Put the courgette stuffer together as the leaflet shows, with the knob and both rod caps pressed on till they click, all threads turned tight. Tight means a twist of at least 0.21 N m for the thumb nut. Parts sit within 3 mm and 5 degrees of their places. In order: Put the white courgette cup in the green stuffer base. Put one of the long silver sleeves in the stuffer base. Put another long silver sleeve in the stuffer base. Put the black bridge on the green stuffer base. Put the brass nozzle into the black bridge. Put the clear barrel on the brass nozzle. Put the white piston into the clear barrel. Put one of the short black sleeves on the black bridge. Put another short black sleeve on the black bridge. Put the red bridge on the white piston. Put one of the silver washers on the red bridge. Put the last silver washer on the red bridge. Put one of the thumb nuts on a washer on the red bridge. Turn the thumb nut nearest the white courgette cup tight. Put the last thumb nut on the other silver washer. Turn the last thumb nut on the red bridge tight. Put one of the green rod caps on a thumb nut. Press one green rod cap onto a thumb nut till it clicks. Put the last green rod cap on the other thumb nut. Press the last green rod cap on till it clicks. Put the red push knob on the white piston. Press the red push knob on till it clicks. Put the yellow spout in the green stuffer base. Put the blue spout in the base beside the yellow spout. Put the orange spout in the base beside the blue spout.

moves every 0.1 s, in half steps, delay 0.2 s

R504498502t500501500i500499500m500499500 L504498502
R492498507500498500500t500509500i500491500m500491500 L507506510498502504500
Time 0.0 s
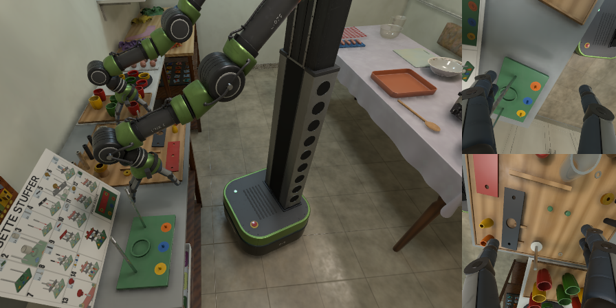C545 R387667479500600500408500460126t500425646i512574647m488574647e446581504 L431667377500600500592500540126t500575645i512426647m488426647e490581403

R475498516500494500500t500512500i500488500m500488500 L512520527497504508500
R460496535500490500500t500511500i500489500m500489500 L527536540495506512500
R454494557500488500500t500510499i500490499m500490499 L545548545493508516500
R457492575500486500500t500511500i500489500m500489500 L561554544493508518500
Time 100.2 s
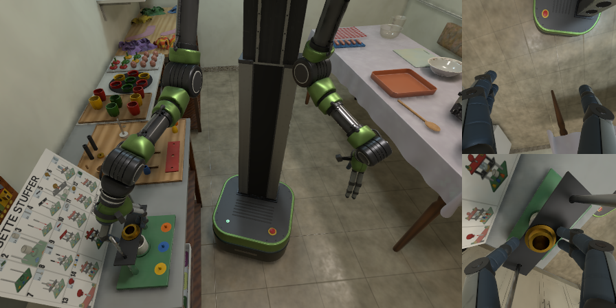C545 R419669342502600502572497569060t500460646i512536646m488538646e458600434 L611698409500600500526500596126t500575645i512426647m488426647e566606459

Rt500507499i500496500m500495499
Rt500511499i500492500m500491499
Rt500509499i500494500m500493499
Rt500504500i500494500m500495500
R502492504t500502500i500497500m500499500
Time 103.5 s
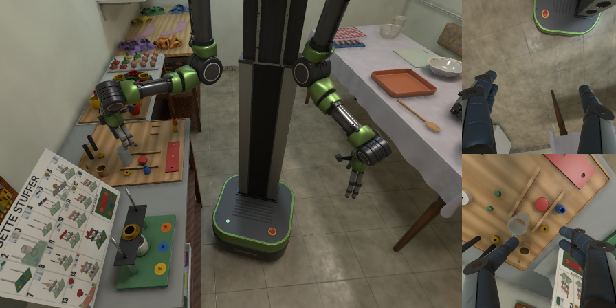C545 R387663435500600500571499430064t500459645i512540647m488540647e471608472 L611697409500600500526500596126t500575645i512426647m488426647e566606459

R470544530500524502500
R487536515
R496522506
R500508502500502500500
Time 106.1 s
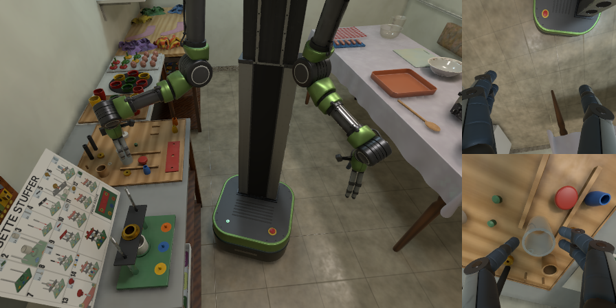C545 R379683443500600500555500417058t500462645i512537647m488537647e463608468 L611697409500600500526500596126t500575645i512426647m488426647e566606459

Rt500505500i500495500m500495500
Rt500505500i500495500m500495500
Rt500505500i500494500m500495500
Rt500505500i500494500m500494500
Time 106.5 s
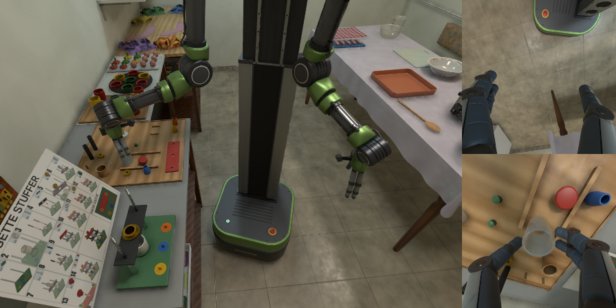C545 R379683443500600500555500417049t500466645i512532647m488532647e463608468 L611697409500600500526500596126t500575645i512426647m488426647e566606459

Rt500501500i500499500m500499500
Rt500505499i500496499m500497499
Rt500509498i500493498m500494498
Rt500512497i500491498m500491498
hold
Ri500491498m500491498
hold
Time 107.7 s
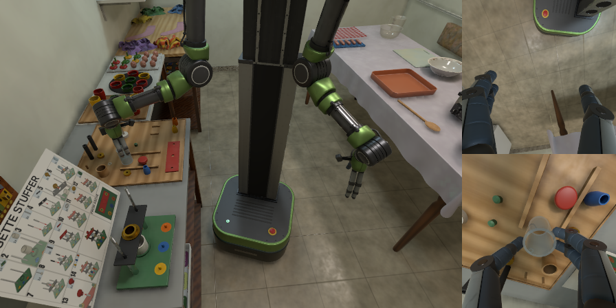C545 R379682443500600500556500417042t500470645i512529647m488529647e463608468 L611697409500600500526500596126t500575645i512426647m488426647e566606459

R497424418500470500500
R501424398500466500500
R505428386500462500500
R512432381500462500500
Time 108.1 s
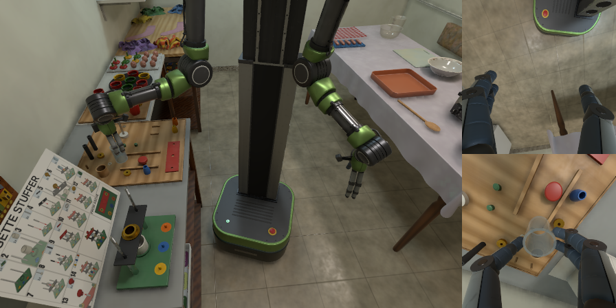C545 R378671434500600500565500424042t500470645i512529647m488529647e463608467 L611697409500600500526500596126t500575645i512426647m488426647e566606459

R516436379500462498500
R522436379500462498500
R526438379498460498500
R534440380498460500500
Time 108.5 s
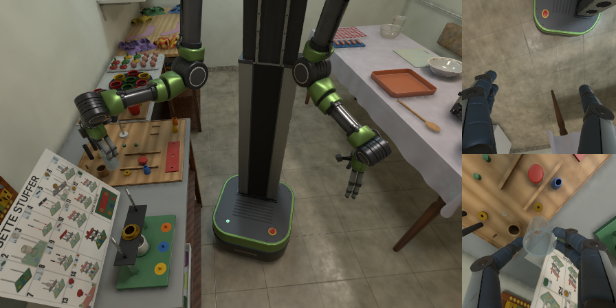C545 R380660414500600501580500440042t500470645i512529647m488529647e459607462 L611697409500600500526500596126t500575645i512426647m488426647e566606459

R538442380498462500500
R544442381498462500500
R548444383500462498500
R553446385500462498500
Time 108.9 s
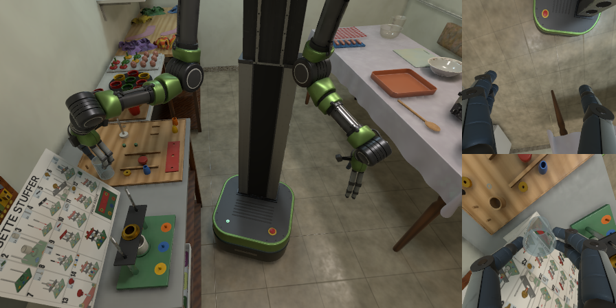C545 R385651394500600501591500459042t500470645i512529647m488529647e455605454 L611697409500600500526500596126t500575645i512426647m488426647e566606459

R557448385500462498500
R563450388498462500500
R569452390498462500500
R573454392498462500500
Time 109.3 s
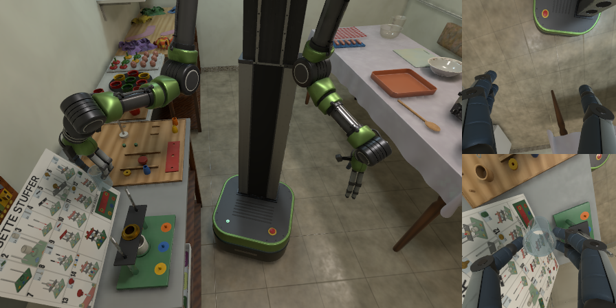C545 R393642375501600501598500480042t500470645i512529647m488529647e454603445 L611697409500600500526500596126t500575645i512426647m488426647e566606459

R579458395498462498500
R585464397500462498500
R591474402500462498500
R592490410498462500500
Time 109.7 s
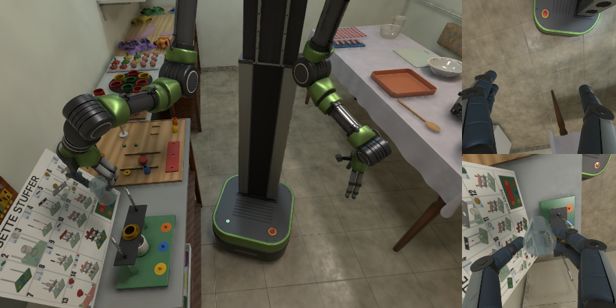C545 R405635357501600501600499501042t500470645i512529647m488529647e454600436 L611697409500600500526500596126t500575645i512426647m488426647e566606459

R572524435498470500500
R547556461498480500500
R523566483
R508558497
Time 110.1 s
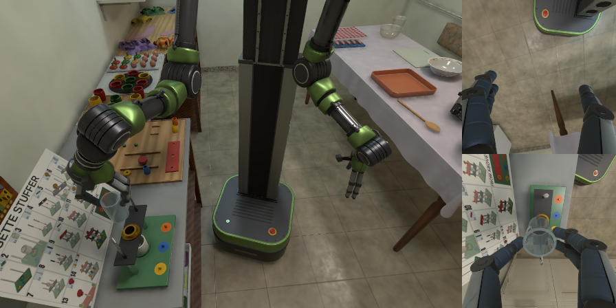C545 R419637342501600501598499521042t500470645i512529647m488529647e458597428 L611698409500600500526500596126t500575645i512426647m488426647e566606459

R502538502
hold
R500506502
hold
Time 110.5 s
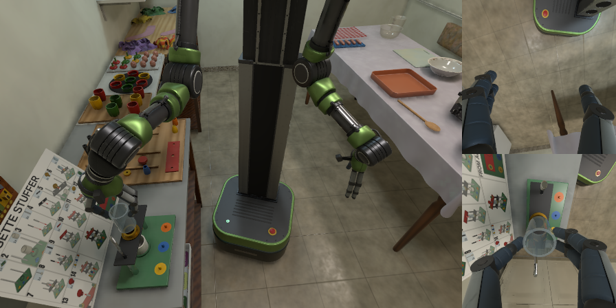C545 R420645342501600501597499523042t500470645i512529647m488529647e459597429 L611697409500600500526500596126t500575645i512426647m488426647e566606459

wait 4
R500498504
hold
hold
hold
R500512502
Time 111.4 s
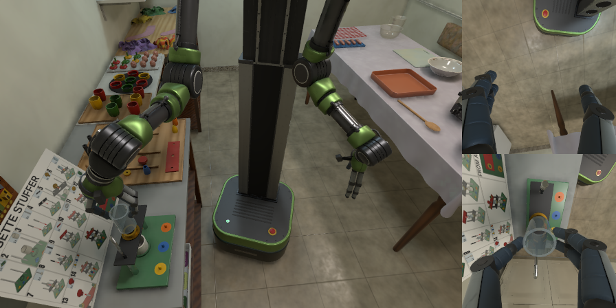C545 R420645342501600501597499523042t500470645i512529647m488529647e459597429 L611698409500600500526500596126t500575645i512426647m488426647e566606459

R498526502
R498532502
R500530502
R500524502
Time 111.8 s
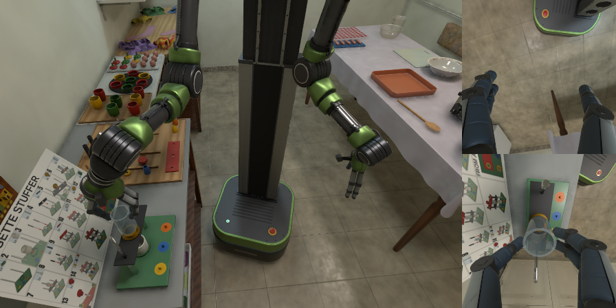C545 R420648342501600501597499523042t500470645i512529647m488529647e459597429 L611698409500600500526500596126t500575645i512426647m488426647e566606459

R502518502
R500512502
hold
hold
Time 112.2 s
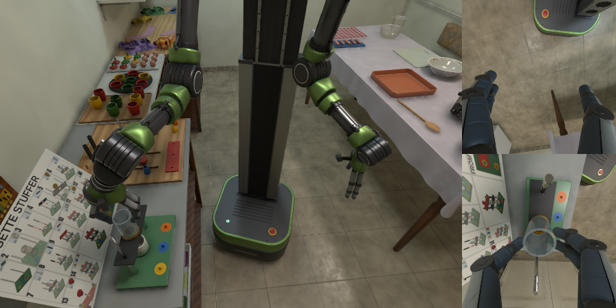C545 R420652342501600501597499523042t500470645i512529647m488529647e459597429 L611698409500600500526500596126t500575645i512426647m488426647e566606459

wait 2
R502504504
R502508504
R500508504
hold
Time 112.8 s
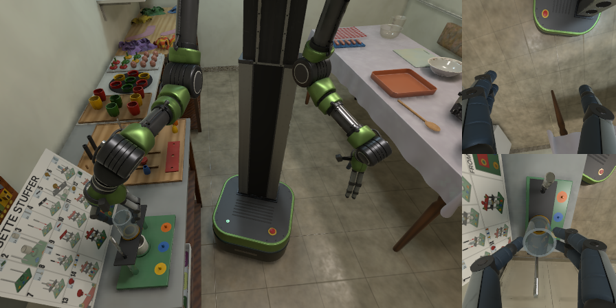C545 R420652342501600501597499523042t500470645i512529647m488529647e459598429 L611698409500600500526500596126t500575645i512426647m488426647e566606459

hold
hold
Rt500508498i500493498m500493498
Rt500503500i500497500m500498500
Rt500499500i500501500m500501500
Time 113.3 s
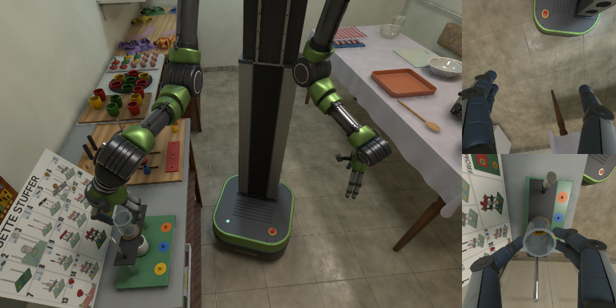C545 R419654342501600501597499523044t500469645i512530647m488530647e459598429 L611698409500600500526500596126t500575645i512426647m488426647e566606459

R502500502t500498500i500502500m500502500
Rt500497500i500503500m500503500
Rt500496500i500504500m500504500
Rt500495500i500505500m500505500
Rt500497500
Rm500502500
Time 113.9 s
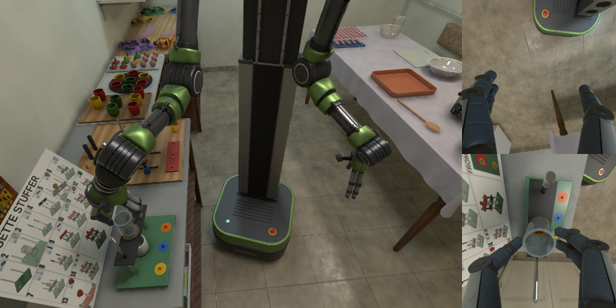C545 R420654342501600501597499523051t500465645i512533647m488533647e459598429 L611698409500600500526500596126t500575645i512426647m488426647e566606459

Ri500501500
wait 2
R500486502
R500472502
R500464502
R500466502
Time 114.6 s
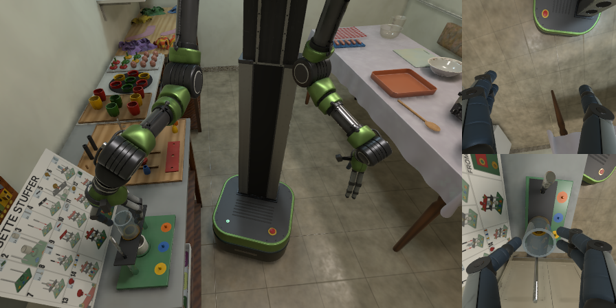C545 R420653342501600501597499523055t500463645i512536647m488536647e459598429 L611698409500600500526500596126t500575645i512426647m488426647e566606459

R500476502
hold
hold
hold
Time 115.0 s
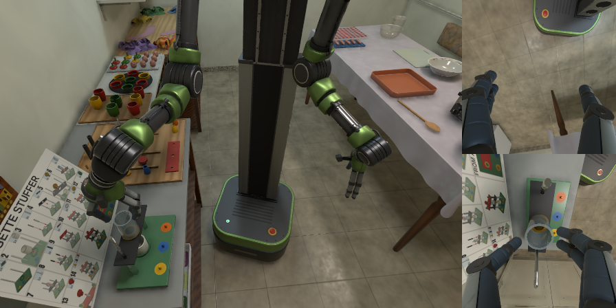C545 R420648342501600501597499523055t500463645i512536647m488536647e459598429 L611698409500600500526500596126t500575645i512426647m488426647e566606459

hold
R502478502t500508500i500491500m500492500
R500458506t500512500i500488500m500488500
R494438526500508500500t500512500i500488500m500488500
R489434553500518500500t500502500i500498500m500499500
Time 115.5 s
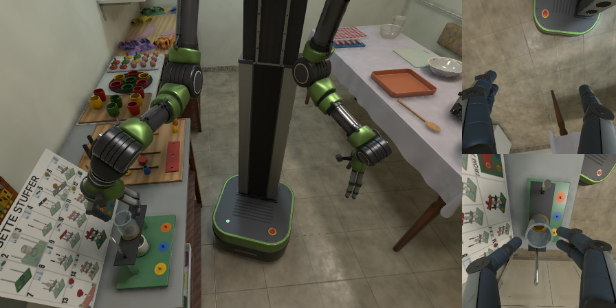C545 R420647342501600501597499523053t500465645i512535647m488534647e459598429 L611698409500600500526500596126t500575645i512426647m488426647e566606459

R478448589500528500500t500504499i500496499m500496499
R472468616500536500500t500503500i500496500m500496500
R467486632500540500500i500495500
R467496640502542500500t500501501i500499500m500499500
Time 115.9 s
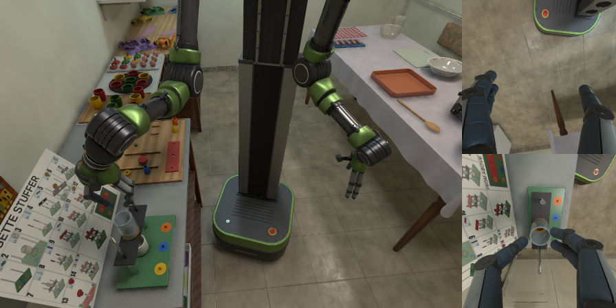C545 R418638348501600500599499515035t500474645i512525647m488526647e459599433 L611698409500600500526500596126t500575645i512426647m488426647e566606459

R467502640502542500500t500504499i500496499m500497499
R467506640502542500500t500502500i500499500m500498500
R467508640502542500500t500503499i500497499m500497499
R467510640502542500500t500506498i500494499m500494499
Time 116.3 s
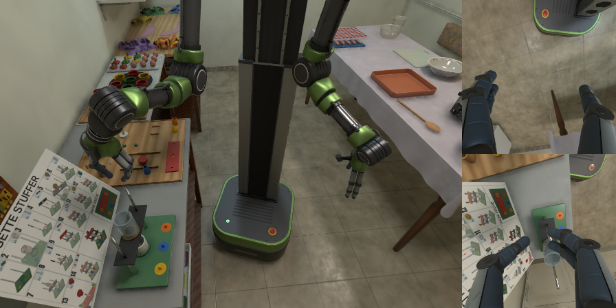C545 R412636370501600500600499493027t500477645i512521647m488521646e460604446 L611697409500600500526500596126t500575645i512426647m488426647e566606459

R467512642502542500500t500500501i500500501m500500501
R467514642500542500500t500498501i500502501
R467514640500542500500m500503501
R467514640502542500500
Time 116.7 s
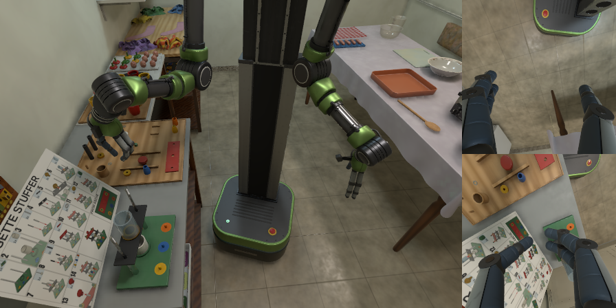C545 R407638393501600500595499469018t500482644i512517646m488517646e463607460 L611698409500600500526500596126t500575645i512426647m488426647e566606459

R467516638502542500500
R467518640502542502500
R467518640502542502500
R469520640502542502500
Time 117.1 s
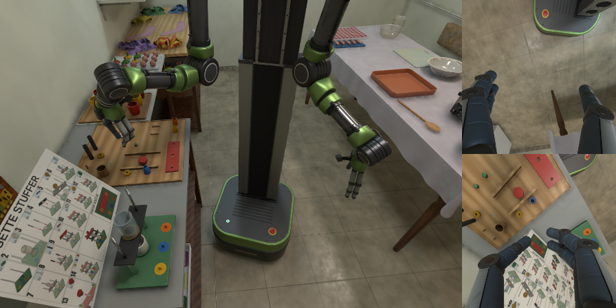C545 R401641415501600499585499448024t500479645i512520647m488520647e469608470 L611697409500600500526500596126t500575645i512426647m488426647e566606459

R467520638502542500500
R467522638502542500500
R467522638502542500500
R467524638502542502500
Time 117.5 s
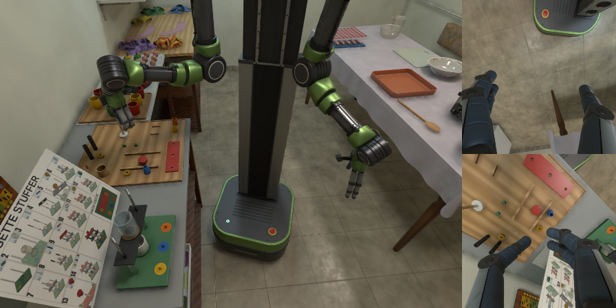C545 R396644438501600499570499429024t500479645i512520647m488520647e475608475 L611697409500600500526500596126t500575645i512426647m488426647e566606459

R467526638502542502500
R467526638502542502500
R467528638502542500500
R465530638502542500500
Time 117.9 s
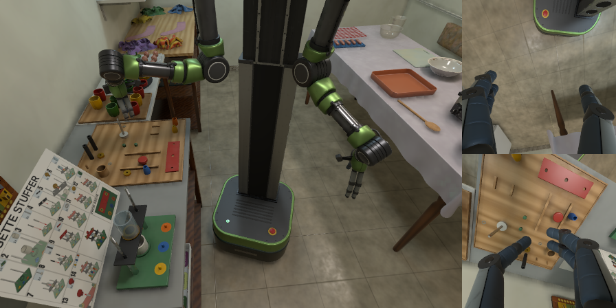C545 R390648460501600499552499414024t500479645i512520647m488520647e479608474 L611697409500600500526500596126t500575645i512426647m488426647e566606459

R465534638502542500500
R465538634502542502500
R470546622502540502500
R473550606502536502500
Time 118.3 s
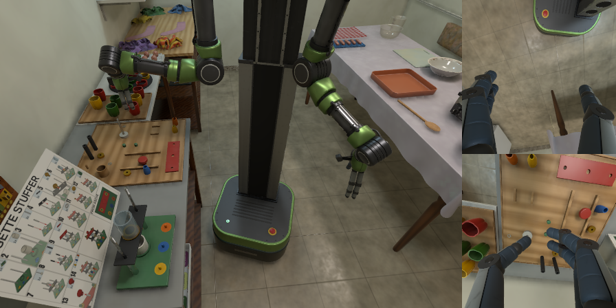C545 R385653482501600499530499405024t500479645i512520647m488520647e475608471 L611697409500600500526500596126t500575645i512426647m488426647e566606459

R481552575502526500500
R489548543502516500500
R495532518
R500518506
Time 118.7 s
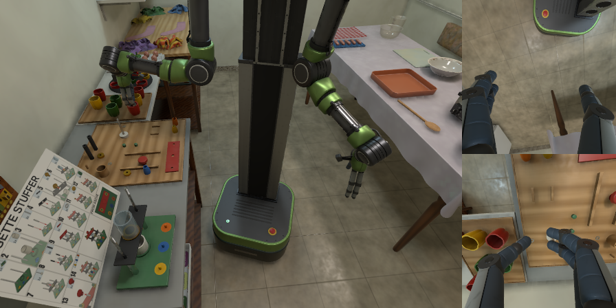C545 R380660500500600499510499400024t500479645i512520647m488520647e467608471 L611697409500600500526500596126t500575645i512426647m488426647e566606459

hold
hold
hold
hold
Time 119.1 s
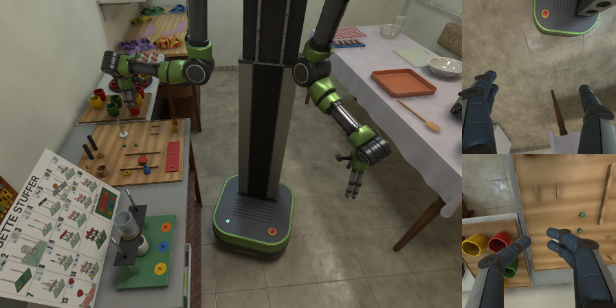C545 R380665502500600500506500400024t500479645i512520647m488520647e466608472 L611697409500600500526500596126t500575645i512426647m488426647e566606459

hold
hold
R502500498
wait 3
R506484500
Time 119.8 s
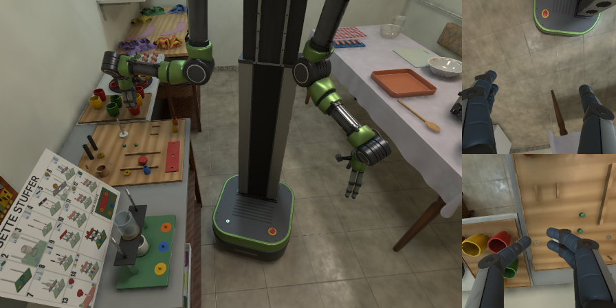C545 R380665502500600500507500400024t500479645i512520647m488520647e466608472 L611697409500600500526500596126t500575645i512426647m488426647e566606459

R510468501
R514444501
R520430503
R520422503
R520422503
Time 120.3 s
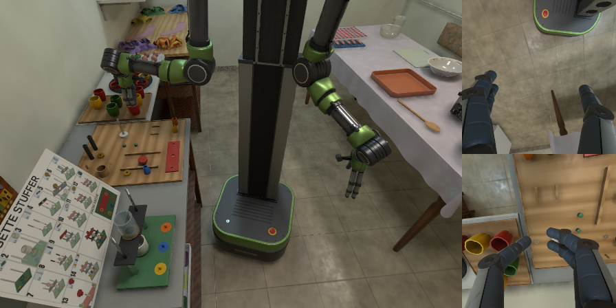C545 R381661502500600500507500400024t500479645i512520647m488520647e467608471 L611697409500600500526500596126t500575645i512426647m488426647e566606459

R518434501
R514450501
R510470501
hold
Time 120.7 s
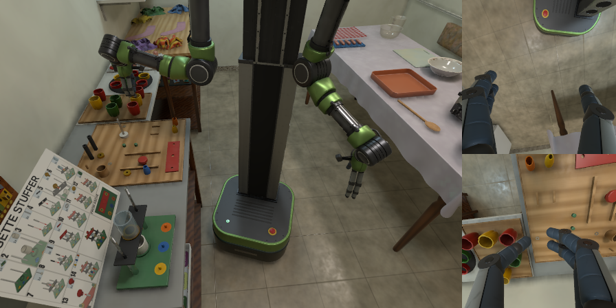C545 R384649502500600500507500400024t500479645i512520647m488520647e469608471 L611697409500600500526500596126t500575645i512426647m488426647e566606459

hold
hold
hold
R487506491
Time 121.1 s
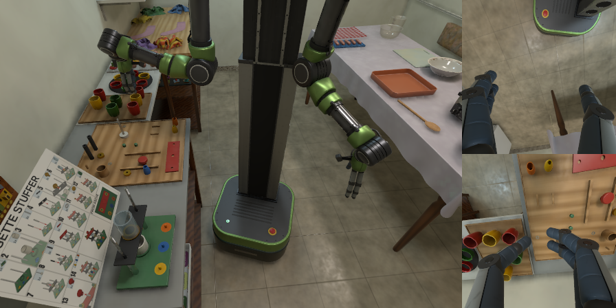C545 R385645502500600500507500400024t500479645i512520647m488520647e469608471 L611697409500600500526500596126t500575645i512426647m488426647e566606459

R471516480
R448528467
R431538453
R417548445
R412554438
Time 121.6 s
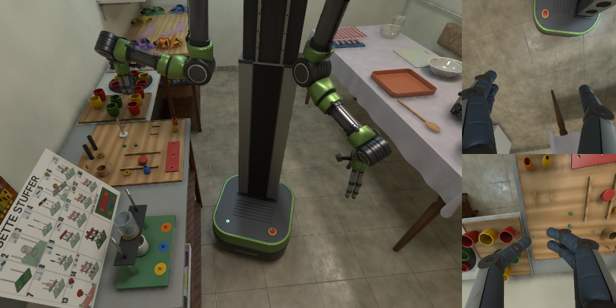C545 R381647500500600500506500400024t500479645i512520647m488520647e466608472 L611697409500600500526500596126t500575645i512426647m488426647e566606459

R418560443
R429562449
R454558467
R477548482
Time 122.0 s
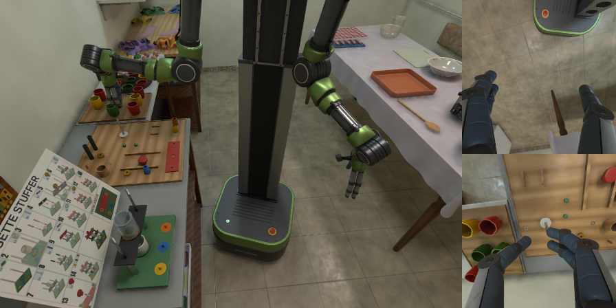C545 R366657490501600500506500400024t500479645i512520647m488520647e451606471 L611697409500600500526500596126t500575645i512426647m488426647e566606459

R492530493
hold
hold
hold
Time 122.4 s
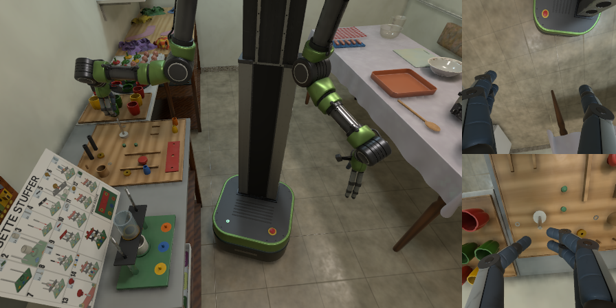C545 R361665486500600500506500400024t500479645i512520647m488520647e448606471 L611697409500600500526500596126t500575645i512426647m488426647e566606459

R502500502
hold
R502508502
R502520500
R502536500
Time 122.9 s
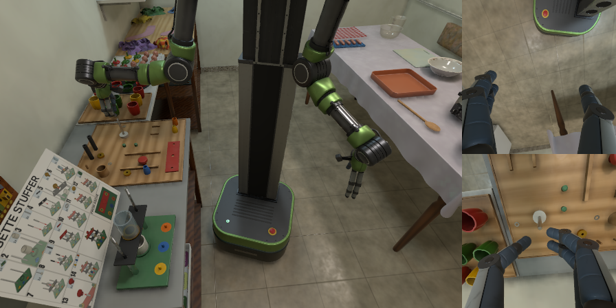C545 R361665486500600500507500400024t500479645i512520647m488520647e448606471 L611697409500600500526500596126t500575645i512426647m488426647e566606459

R502548500
R502550500
R502544502
R502532502
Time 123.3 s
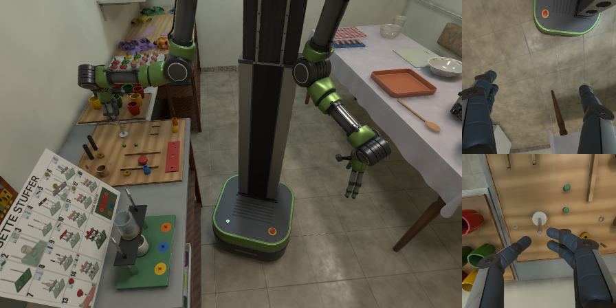C545 R361671486500600500507500400024t500479645i512520647m488520647e448606471 L611697409500600500526500596126t500575645i512426647m488426647e566606459

hold
hold
R502500500
hold
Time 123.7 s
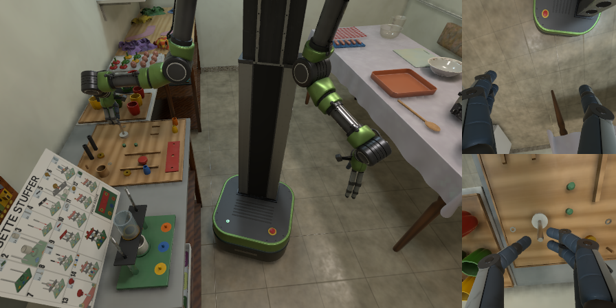C545 R361676486500600500507500400024t500479645i512520647m488520647e447605471 L611697409500600500526500596126t500575645i512426647m488426647e566606459

hold
Rt500505500i500494500m500495500
hold
Ri500494500m500495500
Rt500505500i500494500m500494500
Rt500505500i500494500m500495500
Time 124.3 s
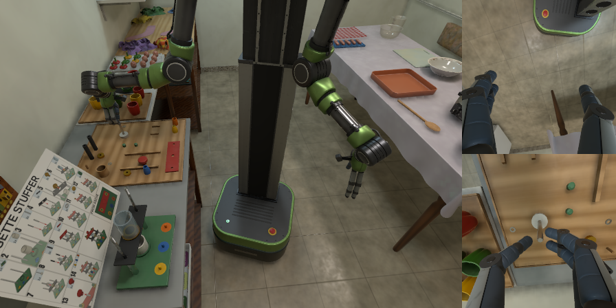C545 R361676486500600500507500400018t500482645i512517647m488517647e447605471 L611697409500600500526500596126t500575645i512426647m488426647e566606459

Ri500494500m500494500
Rt500505500i500494499m500494499
Rt500505500i500496499m500494499
Rt500499500i500499499m500495500
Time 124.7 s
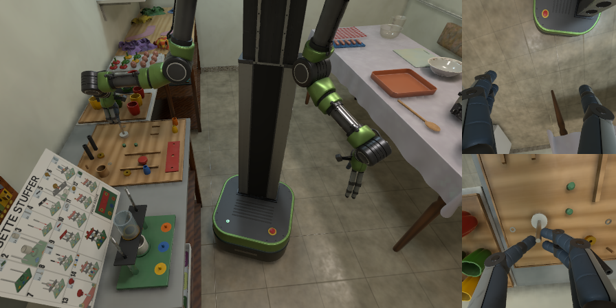C545 R361676486500600500507500400006t500487645i512511647m488511647e447605471 L611697409500600500526500596126t500575645i512426647m488426647e566606459

Rt500502499i500496499m500499500
Rt500505497i500493497m500498498
Rt500507497m500498498
Ri500493497
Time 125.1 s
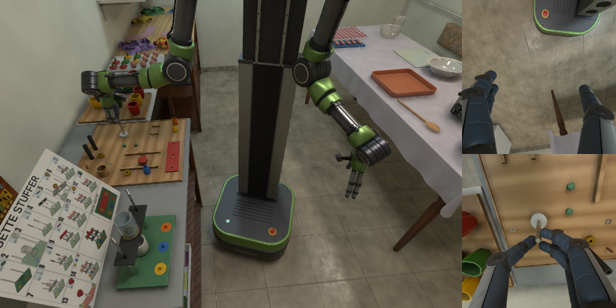C545 R361676486500600500507500400003t500488646i512510647m488506647e447605471 L611697409500600500526500596126t500575645i512426647m488426647e566606459

hold
Ri500492497m500499500
hold
hold
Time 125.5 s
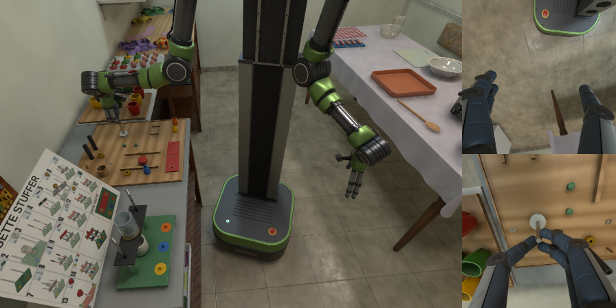C545 R361676486500600500507500400000t500490645i512509647m488504645e447605471 L611697409500600500526500596126t500575645i512426647m488426647e566606459

R502480498
R501458492500496500500
R502440468500486500500
R504430438500476500500
